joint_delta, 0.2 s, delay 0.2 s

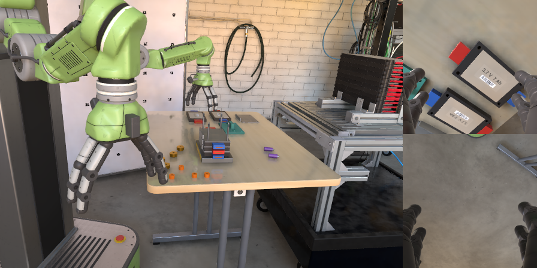R joints 34 -21 75 55 125 142 38, 410 -422 840, 0 0 -100, 61 79 0, 126, tips 18 -74 147, 18 74 147, -18 74 147, -18 -74 147. L joints 39 -11 55 60 47 -130 -27, 404 459 770, 1 0 -100, -82 57 -1, 121, tips 19 68 146, 18 -69 146, -18 -68 147, -18 70 146. Torso joints 661. Base. Camera 606 -846 1099, -14 93 -33, 98 17 5

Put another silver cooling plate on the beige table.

R500500499502501499501500 L347440627467535469829478t500493500i500519500m500518500r500482500 B500500500
